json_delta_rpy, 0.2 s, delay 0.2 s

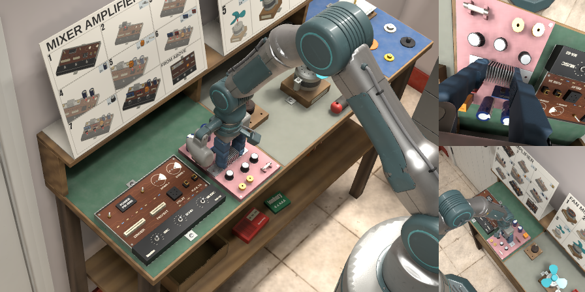R 576 -50 19, 0 0 -100, 6 100 0, 43. Base. Camera -42 876 1429, 36 -52 -77, -76 -64 8

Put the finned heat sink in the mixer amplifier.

{"arm": {"position": {"x": 1.4, "y": 0.6, "z": 12.7}, "grip": 0.37}}
